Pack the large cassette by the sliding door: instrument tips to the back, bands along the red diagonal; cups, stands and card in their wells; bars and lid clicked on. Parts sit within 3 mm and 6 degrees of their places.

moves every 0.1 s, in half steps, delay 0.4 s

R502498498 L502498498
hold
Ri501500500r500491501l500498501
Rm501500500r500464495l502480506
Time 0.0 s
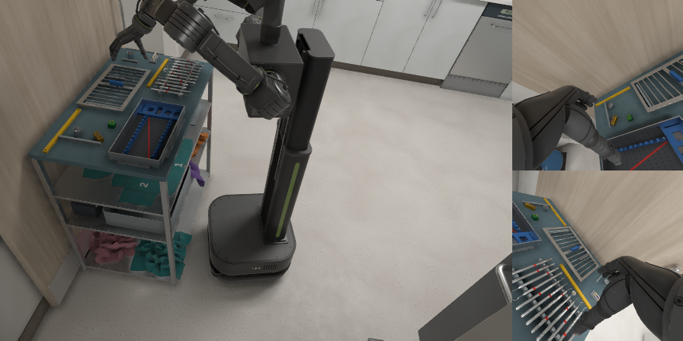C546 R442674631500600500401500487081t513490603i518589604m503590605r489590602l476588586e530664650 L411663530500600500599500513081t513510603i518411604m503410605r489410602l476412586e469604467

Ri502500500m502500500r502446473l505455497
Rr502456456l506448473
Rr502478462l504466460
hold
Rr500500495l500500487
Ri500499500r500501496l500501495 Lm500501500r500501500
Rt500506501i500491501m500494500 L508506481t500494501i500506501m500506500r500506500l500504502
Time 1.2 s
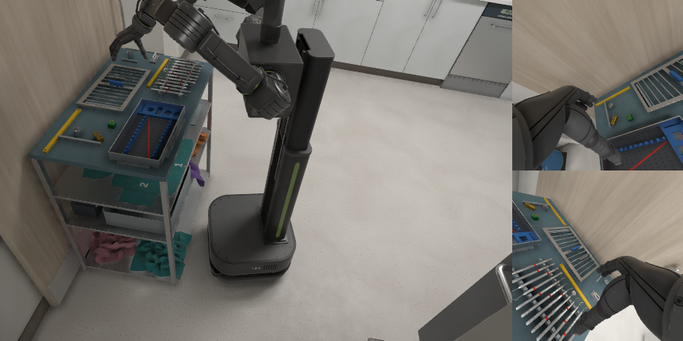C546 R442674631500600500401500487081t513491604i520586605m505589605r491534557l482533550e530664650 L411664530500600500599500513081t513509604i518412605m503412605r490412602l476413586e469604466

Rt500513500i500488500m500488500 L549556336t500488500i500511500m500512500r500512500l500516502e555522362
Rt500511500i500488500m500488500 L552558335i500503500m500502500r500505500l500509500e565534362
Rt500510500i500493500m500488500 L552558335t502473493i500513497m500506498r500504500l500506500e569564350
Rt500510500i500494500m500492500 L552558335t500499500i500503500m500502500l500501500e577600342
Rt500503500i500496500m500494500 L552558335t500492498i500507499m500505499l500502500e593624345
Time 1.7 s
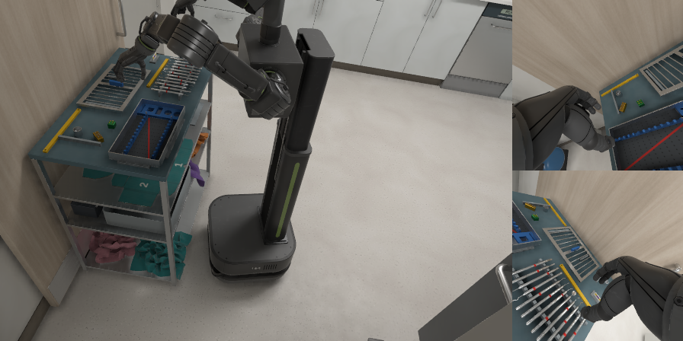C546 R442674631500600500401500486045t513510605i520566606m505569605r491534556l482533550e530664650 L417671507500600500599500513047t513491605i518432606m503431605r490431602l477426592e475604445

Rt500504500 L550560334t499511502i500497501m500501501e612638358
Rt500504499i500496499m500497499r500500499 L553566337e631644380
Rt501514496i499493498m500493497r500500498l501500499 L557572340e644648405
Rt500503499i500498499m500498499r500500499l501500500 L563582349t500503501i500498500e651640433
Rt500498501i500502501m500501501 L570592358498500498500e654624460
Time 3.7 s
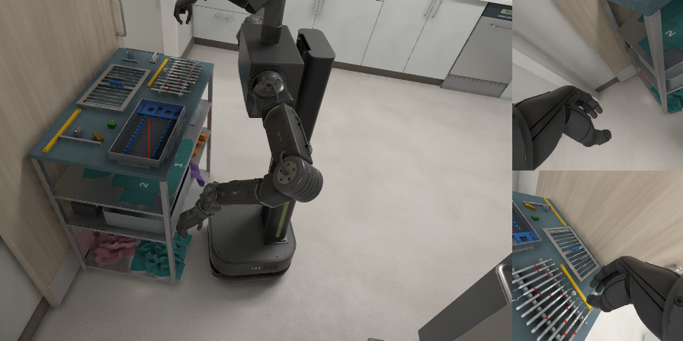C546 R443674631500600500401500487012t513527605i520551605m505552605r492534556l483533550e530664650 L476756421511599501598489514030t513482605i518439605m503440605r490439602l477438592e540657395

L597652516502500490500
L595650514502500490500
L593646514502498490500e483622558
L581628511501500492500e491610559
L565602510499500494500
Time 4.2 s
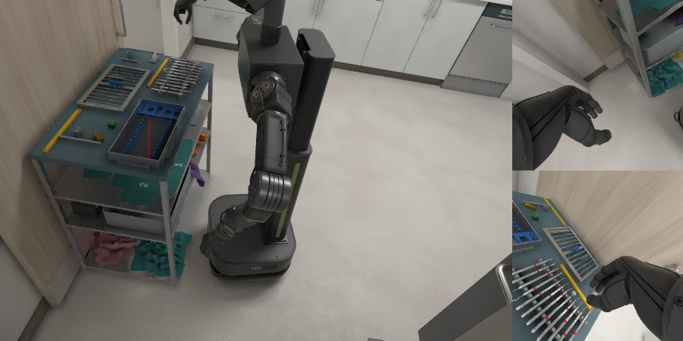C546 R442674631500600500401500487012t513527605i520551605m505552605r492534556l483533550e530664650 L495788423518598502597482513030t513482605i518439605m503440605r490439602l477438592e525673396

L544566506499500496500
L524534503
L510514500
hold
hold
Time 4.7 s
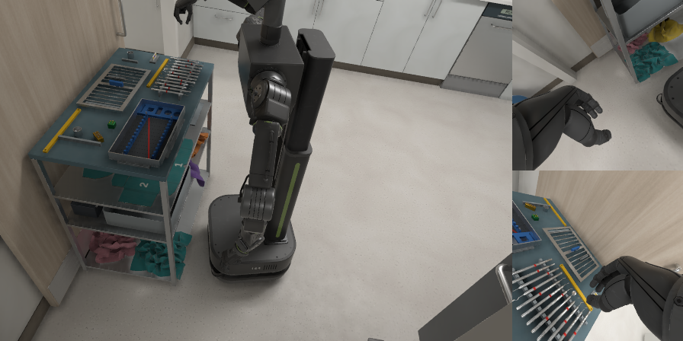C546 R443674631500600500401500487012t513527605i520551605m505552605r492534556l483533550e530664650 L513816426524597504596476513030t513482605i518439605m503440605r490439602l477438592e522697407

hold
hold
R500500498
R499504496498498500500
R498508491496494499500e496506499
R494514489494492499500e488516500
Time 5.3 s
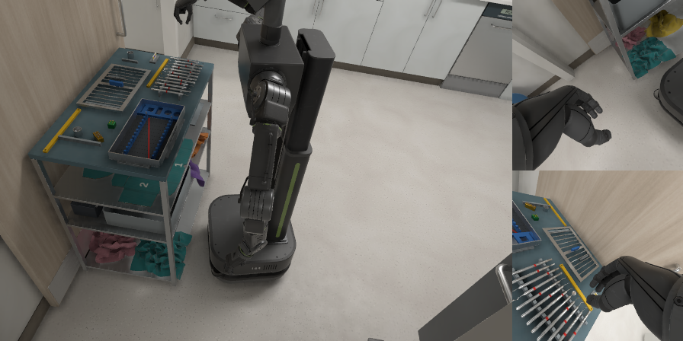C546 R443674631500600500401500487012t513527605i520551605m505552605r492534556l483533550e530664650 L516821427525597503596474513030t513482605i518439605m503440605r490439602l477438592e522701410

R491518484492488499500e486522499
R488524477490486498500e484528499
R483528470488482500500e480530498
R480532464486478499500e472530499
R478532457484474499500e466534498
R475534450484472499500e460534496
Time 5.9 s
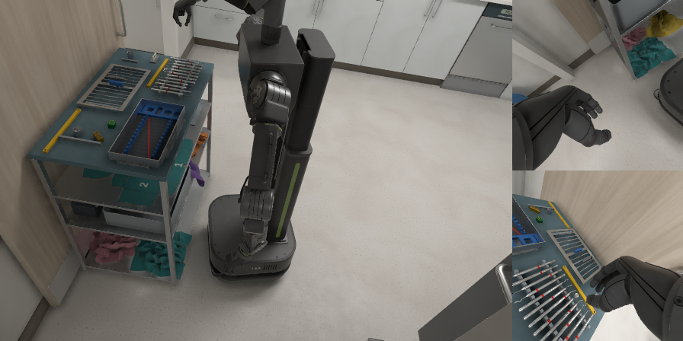C546 R442676629501600497402500483012t513527605i520551605m505552605r492534556l483533550e528666650 L516821427525597503596474513030t513482605i518439605m503440605r490439602l477438592e522701410

R470534443484468501500e456536496
R470534435484464501500e450534495
R467532429483460503500e446532494
R468528423483458503500e439530490
R467526416485456503500e435526490
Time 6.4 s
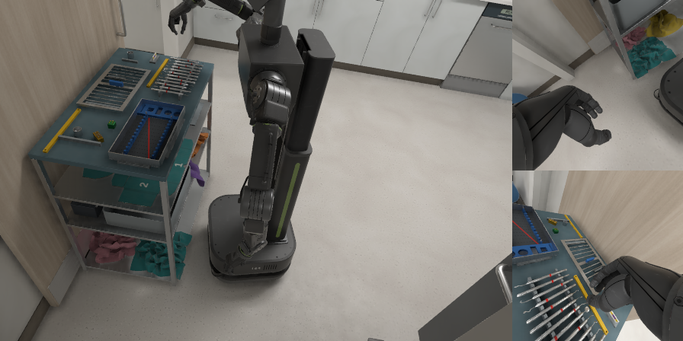C546 R437682621503599487406499467012t513527605i520551605m505552605r492534556l483533550e522672649 L516820426525597503596474513030t513482605i518439605m503440605r490439602l477438592e522700410

R467524414487454506500e431520489
R470522413489454506500e429514489
R472518413491452506500e427506488
R475514416493454507500e427500486
R477512418495454507500e427492486
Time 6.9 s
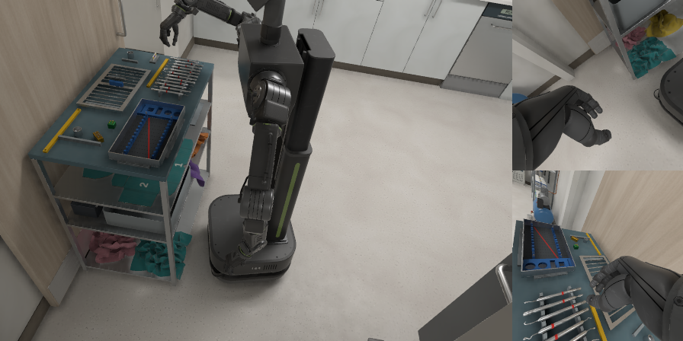C546 R431689606508597478418493443012t513527605i520551605m505552605r492534556l483533550e511678648 L516820427525597503596474513030t513482605i518439605m503440605r490439602l477438592e522700410

R480512425499454508500e431484487
R482512433500456508500e433476487
R484512444502460509500e443466491
R486512457504462509500e449460492
R488514469506466509500e454454493
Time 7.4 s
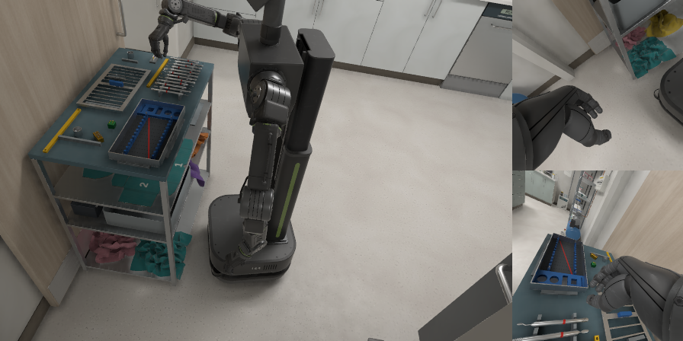C546 R425693588512596475442487420012t513527605i520551605m505552605r492534556l483533550e495679646 L516820426525597503596474513030t513482605i518439605m503440605r490439602l477438592e522700410

R487514481509470508500e460450495
R487514493509474508500e466448496
R487514506509478508500e478448500
R489514516511482508500e484448501
R489512526511486508500e489448502
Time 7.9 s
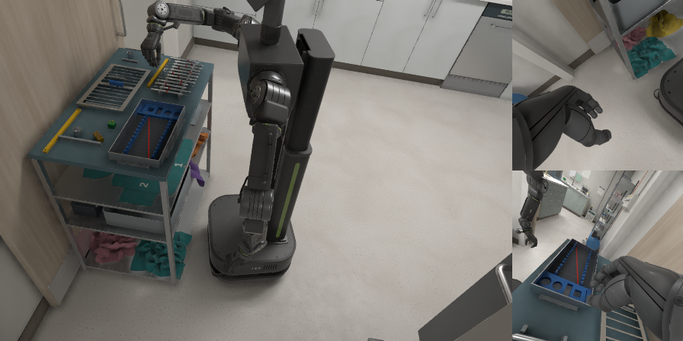C546 R421696577513597481469486406012t513527605i520551605m505552605r492534556l483533550e483673643 L516820426525597503596474513030t513482605i518439605m503440605r490439602l477438592e522700410

R489512535511488506500e493450503
R490510543509490506500e497454504
R489510547509494506500e503456505 Le500502500
R490508551507496507500e507460505 Le498500500
R492508553507498507500e511464506 Le498500500
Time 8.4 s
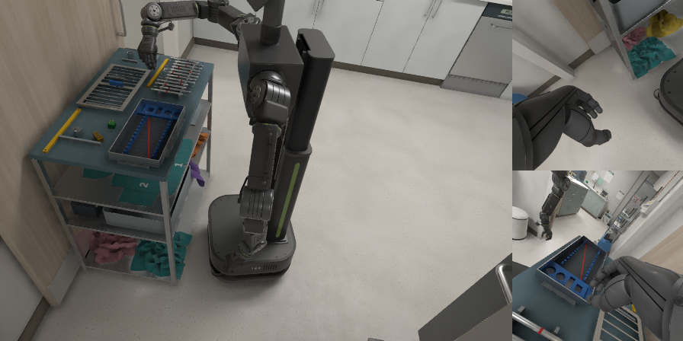C546 R418699578510599490485492402012t513527605i520551605m505552605r492534556l483533550e478662643 L516821426525597503596474513030t513482605i518439605m503440605r490439602l477438592e522700410

R494508554507500505500e513470505
R496506552505502505500e513474505
R497506548505502505500e515478505
R499504547503502505500e513482505
R500504543503502505500e515484505
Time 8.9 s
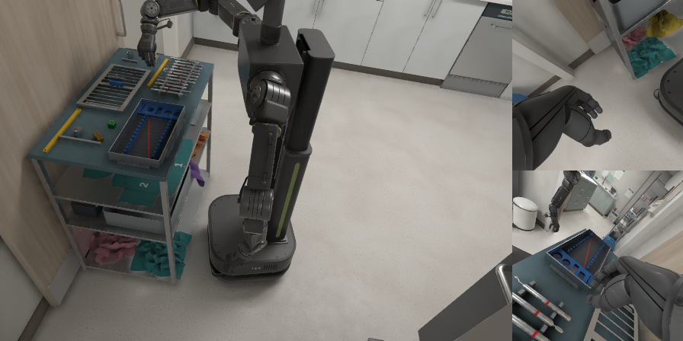C546 R415702588506600496490496401012t513527605i520551605m505552605r492534556l483533550e479653644 L516821426525597503596474513030t513482605i518439605m503440605r490439602l477438592e522700410

R501502537503502505500e513486505
R502502531e510484502
R501502527502502502500e506488501
R502502521502502502500e504492501
R501500514
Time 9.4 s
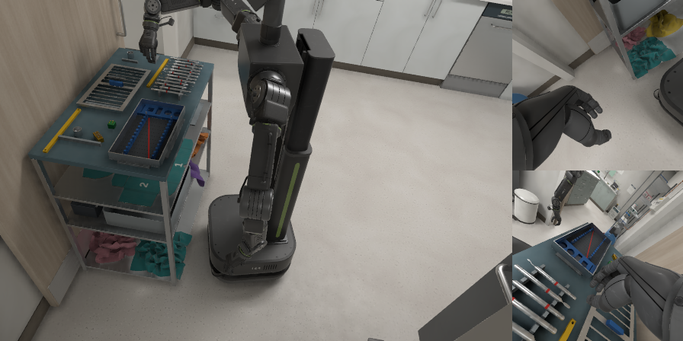C546 R414703598502600499489499401012t513527605i520551605m505552605r492534556l483533550e482649645 L516821427525597503596474513030t513482605i518439605m503440605r490439602l477438592e522700410

hold
hold
hold
hold
hold
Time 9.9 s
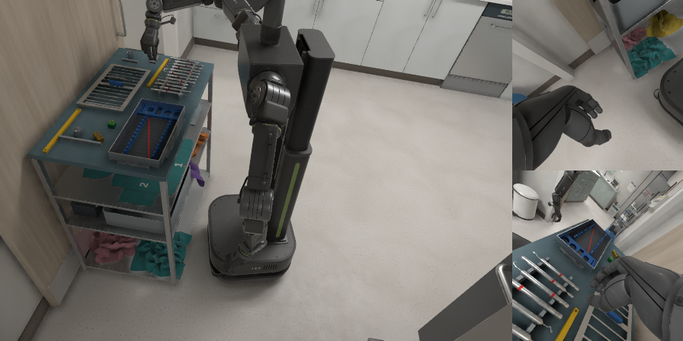C546 R414704604500600500487500401012t513527605i520551605m505552605r492534556l483533550e484647646 L516820427525597503596474513030t513482605i518439605m503440605r490439602l477438592e522701410

hold
R504498499
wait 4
B497494500
B490482499
B483468498
B477458497
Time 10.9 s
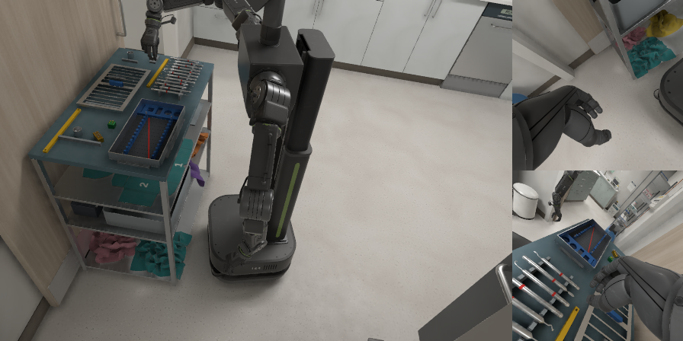C546 R414704604500600500487500401012t513527605i520551605m505552605r492534556l483533550e484647646 L516820427525597503596474513030t513482605i518439605m503440605r490439602l477438592e522701410

B473452497
B472450497
B474452498
B478459498
B484471498
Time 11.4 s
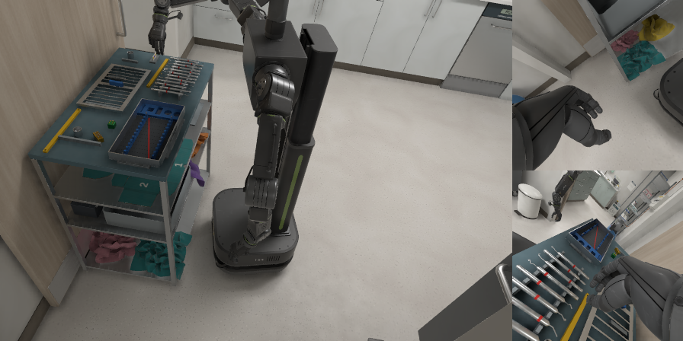C546 R420704620500600500487500401012t513527605i520551605m505552605r492534556l483533550e490647659 L521820442525597503596474512030t513482605i518439605m503440605r490439602l477438592e526700422

B491484499
hold
hold
hold
hold
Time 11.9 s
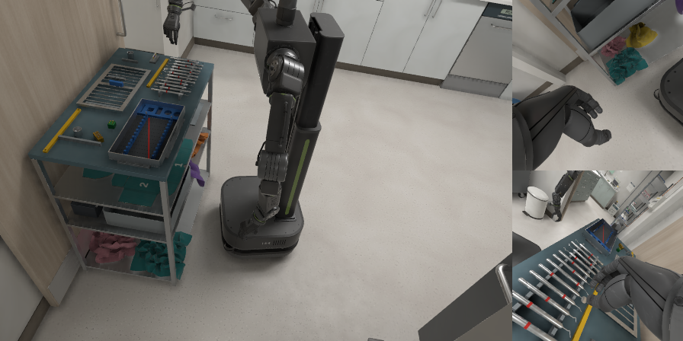C546 R430704645500600499486499401012t513527605i520551605m505552605r492534556l483533550e500647684 L530820465525597502596475512030t513482605i518439605m503440605r490439602l477438592e535701447

hold
hold
hold
hold
R518522499496500501500
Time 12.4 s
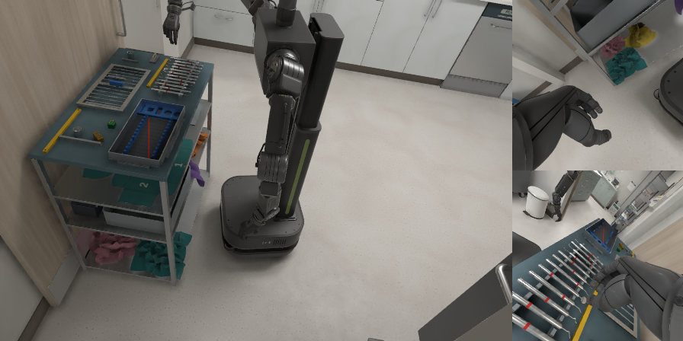C546 R430704644500600500486500401012t513527605i520551605m505552605r492534556l483533550e501647685 L529821465526597503596474512030t513482605i518439605m503440605r490439602l477438592e535701448

R538548503489500502500
R561580510485500503500e553554520 Le500500500
R573598512481500503500e559554519
R563602512485500503500
R544590506489500502500
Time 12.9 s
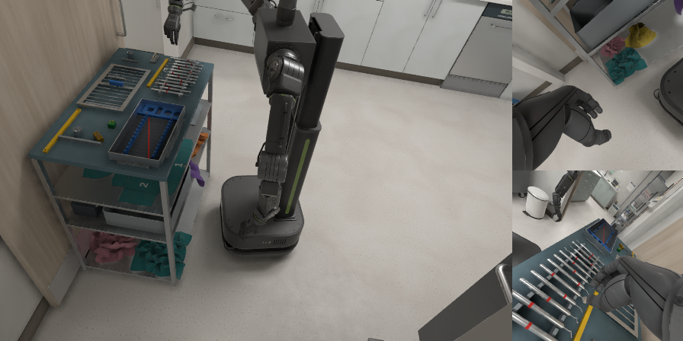C546 R431705644500600499486499401012t513527605i520551605m505552605r492534556l483533550e501647685 L530821465525597503596474512030t513482605i518439605m503440605r490439602l477438592e535701448

R522568502
R510544500
R504524501
hold
hold
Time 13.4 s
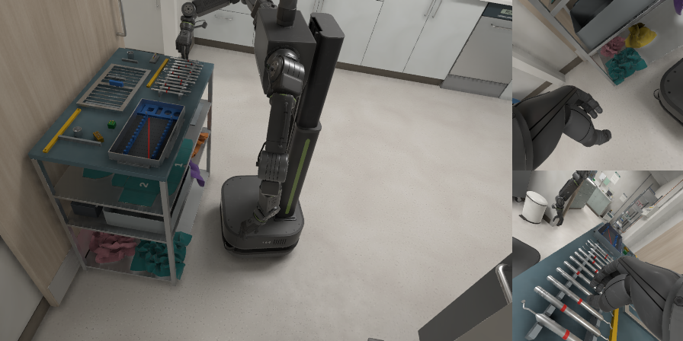C546 R442724645498599488486488402012t513527605i520551605m505552605r492534556l483533550e510656688 L530820465525597503596474512030t513482605i518439605m503440605r490439602l477438592e535701448

hold
R502498498
hold
hold
hold
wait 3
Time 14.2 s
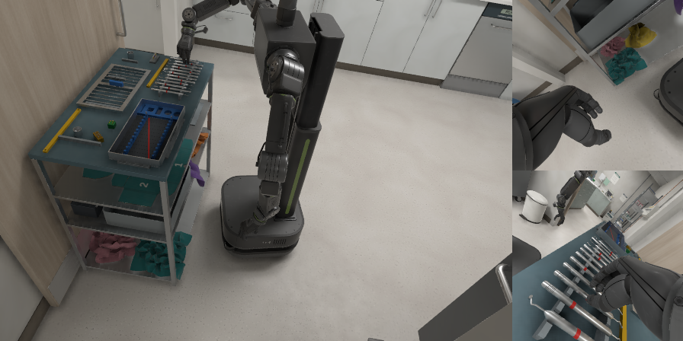C546 R443729645498599488486488402012t513527605i520551605m505552605r492534556l483533550e509656688 L530820465525597503596474512030t513482605i518439605m503440605r490439602l477438592e535701448

R500512498
R498524498
R498532498
R500530500
R502520500
R504510501t500504500i500497500m500497500
Rt500506500i500495500m500495500
Ri500495500
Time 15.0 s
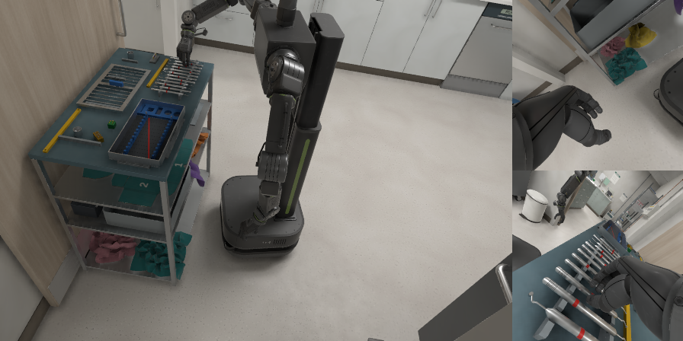C546 R442732645498599488486488402012t513527605i520551605m505552605r492534556l483533550e507656688 L530820465525597503596474512030t513482605i518439605m503440605r490439602l477438592e535701448

Rt500502500i500499500m500499500
Rt500506498i499498499m500498499r500500499l500500499
Rr500500498l500500498
R502498498t501508498i500495499m500496499r500500497
R502482498l500500498
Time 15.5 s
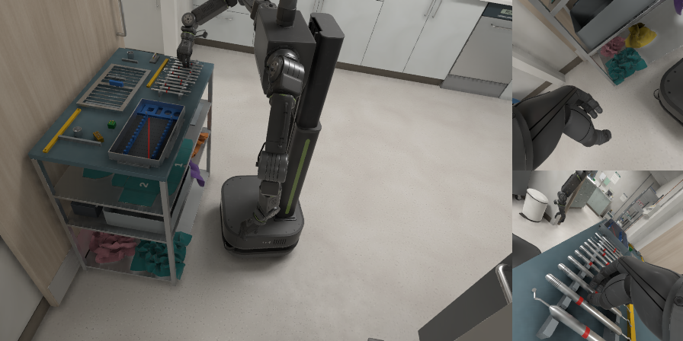C546 R443734645498599488486488402007t513529605i520549606m505549606r492534556l483533550e506657687 L530820465525597503596474512030t513482605i518439605m503440605r490439602l477438592e535701448

R500462498
R500436490r500501498
R497420473
R492432433
R486456391e467496490 Le500500500
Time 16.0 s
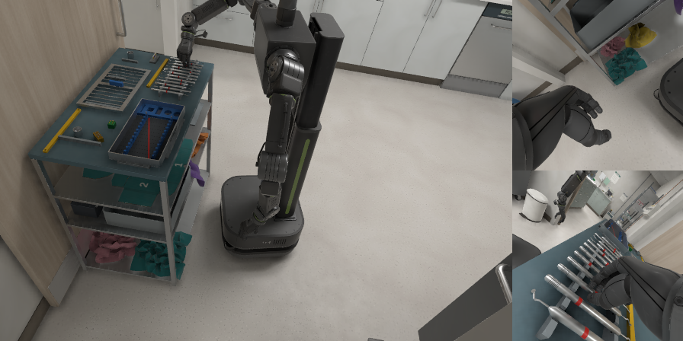C546 R443733645498599488486488402006t513530605i521548606m506549606r492533553l482533547e506657687 L530820465525597503596474512030t513482605i518439605m503440605r490439602l477438592e535701448

R482480358
R481492344
R480496337
R482498338e398490448
R482498336e390484434
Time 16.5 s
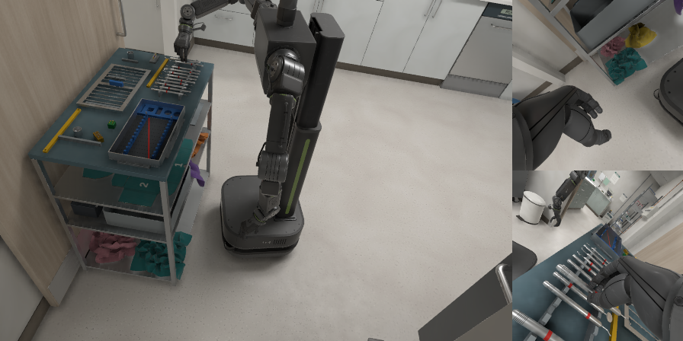C546 R441721634498599489486489402006t513529605i521548606m506549606r492534551l482533547e507655688 L530820465525597503596474512030t513482605i518439605m503440605r490439602l477438592e535701448

R482500336e388478424
R480500335e387476409
R480498337e390476396
R480498337e394474380
R480498337e404474372
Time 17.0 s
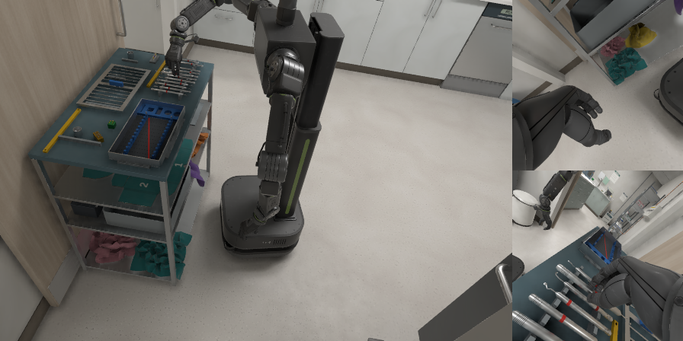C546 R436721601499599489486489402006t513529605i521548606m506549606r492534551l482533547e489654679 L530820465525597503596474512030t513482605i518439605m503440605r490439602l477438592e535700448

R480500337498500502500e414478362
R480500337e426482354
R480500337e439492350
R480498337e452498346
R480498337t502508498m499496498l500501499e466508349
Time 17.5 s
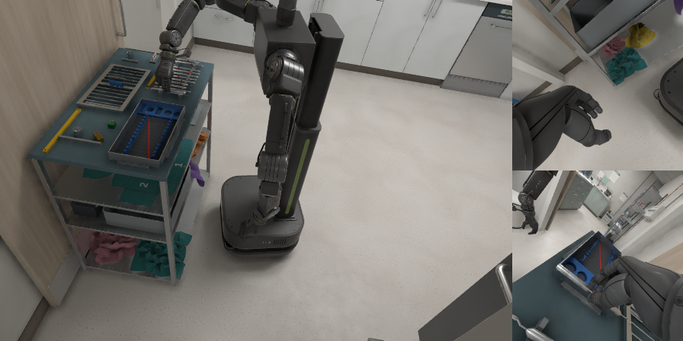C546 R432721567499599489486489402006t513529605i521548606m506549606r492534551l482533547e466649658 L530821465525597503596474512030t513482605i518439605m503440605r490439602l477438592e535701448

R480498339e476522347
R480502348e488534357
R482506360e499542367
R487524396e507546398
R492540435
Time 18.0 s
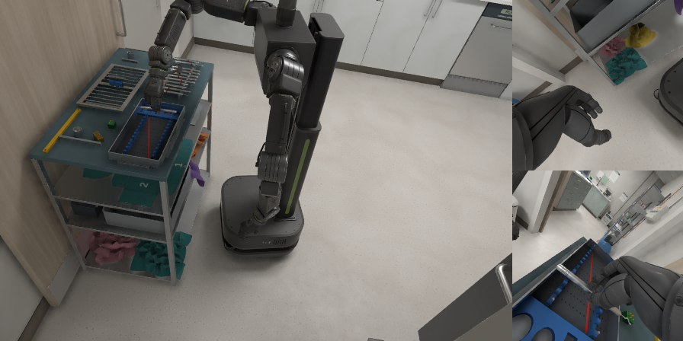C546 R427721534499599489487489402006t513529605i521548606m505549606r492534551l482534546e454647627 L530821465525597503596474512030t513482605i518439605m503440605r490439602l477438592e535701448

R496542469
R498534489
hold
hold
hold
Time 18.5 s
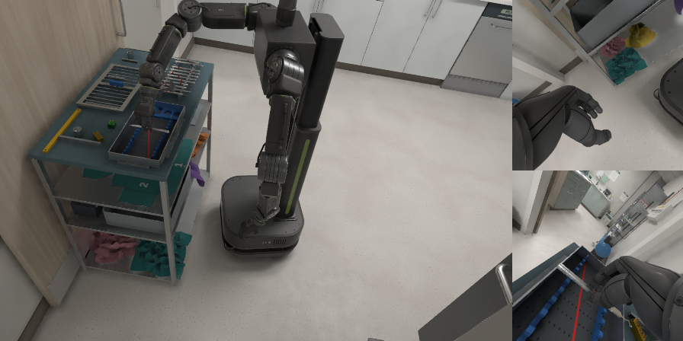C546 R424725511499599488487488402006t513529605i521548606m505548606r492534551l482534546e453655603 L530821465525597503596474512030t513482605i518439605m503440605r490439602l477438592e535701448

hold
hold
hold
R501498504
hold
R503498505
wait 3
R502498502
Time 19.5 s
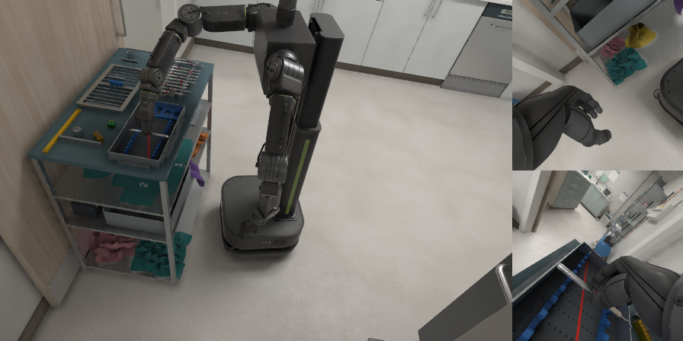C546 R424729510498599488486488402006t513529605i521548606m505548606r492534551l482534546e454659601 L530821465525597503596474512030t513482605i518439605m503440605r490439602l477438592e535701448

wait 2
R499514504
R497530504500500498500
R497536504
R499532504
R502520502
Rt500506498i499497499m500498499
Rt500502500i500499500m500499500
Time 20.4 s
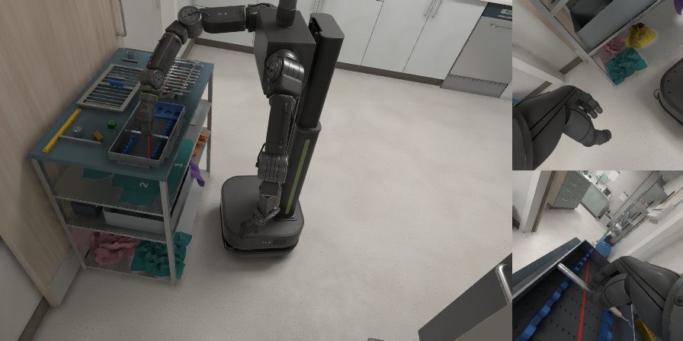C546 R424731510499599488486488402006t513529605i521548606m505548606r492534551l482534546e454660601 L530821465525597503596474512030t513482605i518439605m503440605r490439602l477438592e535701448

Rt500499500i500501500m500501500
Rt500499500i500501500m500501500
Rt500498500i500502500m500502500
Rt500498500i500503500m500503500
Rt500495500i500506500m500506500r500500501l500500501
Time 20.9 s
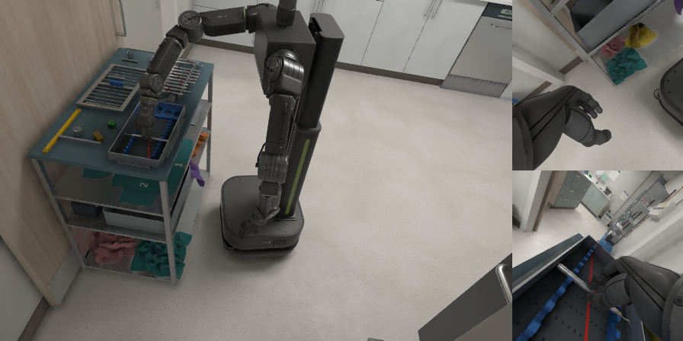C546 R423735510499599488486488402007t513529606i521549606m505549606r492534551l482534546e454665600 L530821465525597503596474512030t513482605i518439605m503440605r490439602l477438592e535701448

Rt500496499i499505499m500504499r500500502
Rt500498499i499503499
Ri499500499r500500502l500500501
R502496502r500500502l500500501
R502480502t500501500l500500501
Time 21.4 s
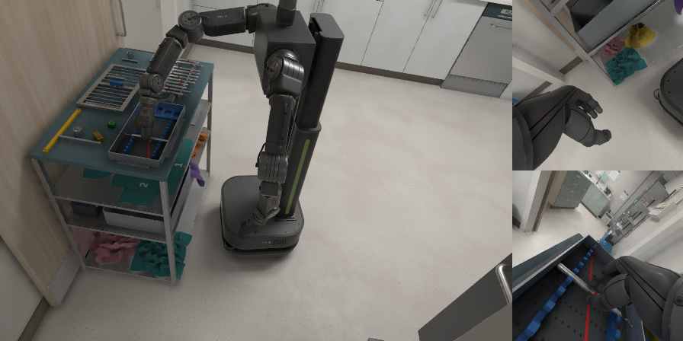C546 R423735510499599488486488402016t513525606i521553606m505553606r492534552l482534546e454665600 L530821465525597503596474512030t513482605i518439605m503440605r490439602l477438592e535701448

R501458504l500500501
R504432513r500500501e492448519
R507416528t500503499i500498500m500498500l501499502e489432537
R511430569t500504499i500499500m500499500e491432570
R518456609t500505499i500499500m500499500r500500498l501499500e495442603
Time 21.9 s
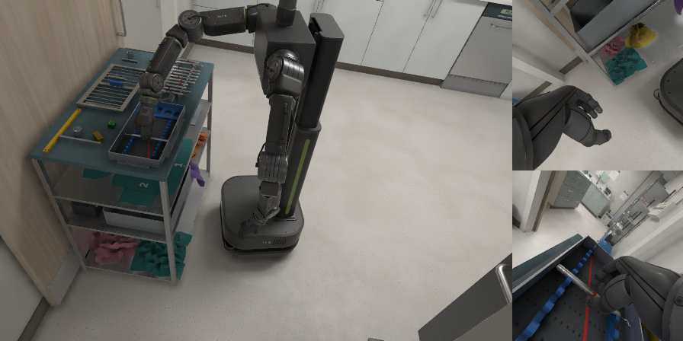C546 R423734510499599488486488402018t513524605i520554605m505555605r492534554l481534548e454664600 L530821465525597503596474512030t513482605i518439605m503440605r490439602l477438592e535701448

R524482643t500499500i500501500r500499500l500499500e503458633
R527492658t500502500i500498500m500498500r500500499l500500499e514468643
R528498662t499499500i500499500r500500501l500500501e525482647
R528500664t500502500m500499500e538492652
R528500664t500503499i500499499m500499499r500500499l500500499e551504652
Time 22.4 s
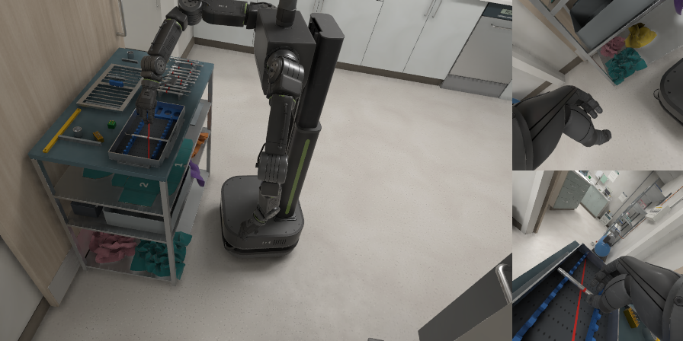C546 R425721522499599488486488402012t513528604i520553605m505553605r492534554l482533549e453651611 L530821465525597503596474512030t513482605i518439605m503440605r490439602l477438592e535701448

R528500664t500501500i500499500m501500500r500500501l501500500e562512646
R528500664t500498501l500500501e573520640
R528500662500500500500i500500501m500500501r500500501l500500501e586524634
R527502658e596528626
R525506649e596530608
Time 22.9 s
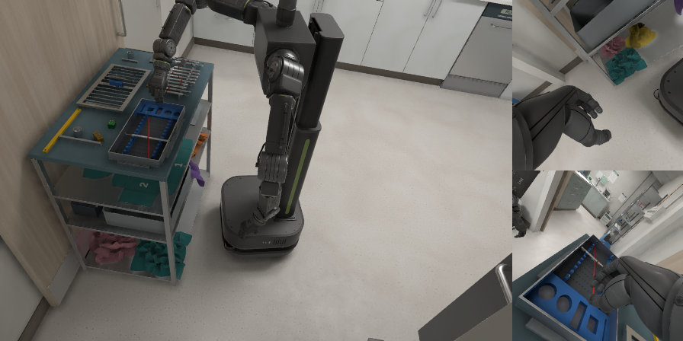C546 R430721555498599488486488402009t513530604i520551605m505551604r492534554l482533549e458647641 L530821465525597503596474512030t513482605i518439605m503440605r490439602l477438592e536701448

R519524616e570532572
R514542578e542528538
R509546540
R505536517
R503520507
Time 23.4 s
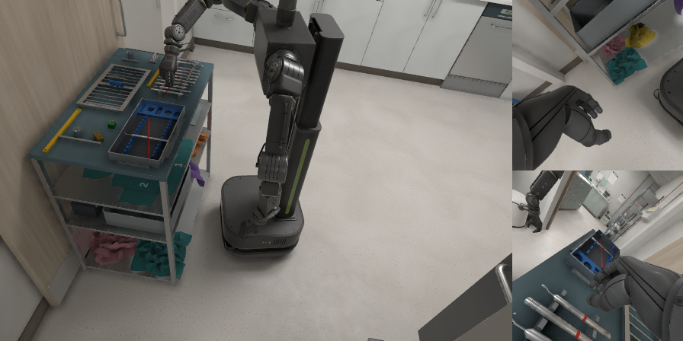C546 R434721586498599487486487402012t513527605i520551606m505551605r492534556l482533550e475651668 L530820465525597503596474512030t513482605i518439605m503440605r490439602l477438592e536701448

hold
hold
hold
hold
hold
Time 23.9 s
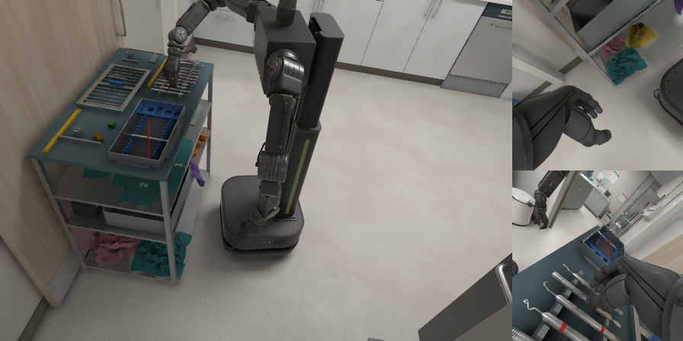C546 R435728594499599488486488402012t513527605i520551606m505551605r492534556l482533550e480655673 L530821465525597503596474512030t513482605i518439605m503440605r490439602l477438592e535701448

hold
R502500498
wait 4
R500498500
hold
hold
hold
R502514500
R502526502
R500534502
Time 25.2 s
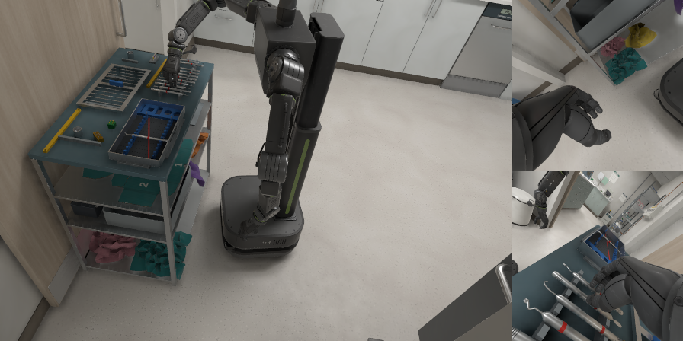C546 R435728593499599488486488402012t513527605i520551606m505551605r492534556l482533550e480656673 L530821465525597503596474512030t513482605i518439605m503440605r490439602l477438592e535701448

R500532502
R502522500
Rt500504500i500497500m500497500
Rt500506500i500494500m500495500
R502500500t500506500m500495500
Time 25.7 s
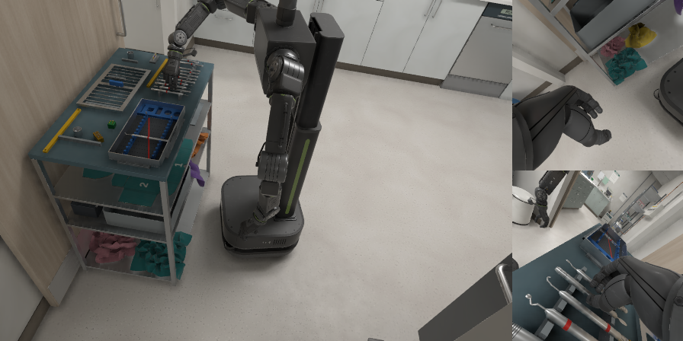C546 R435732594499599488486488402012t513527605i520551606m505551605r492534556l482533550e479657672 L530821465525597503596474512030t513482605i518439605m503440605r490439602l477438592e535701448

Rt500503499i500498499m500499499
Rt501507497i499497498m500498498r500500499l500500499
Rr500500497l500500498
R502496500m500498499
R502480500l501500498
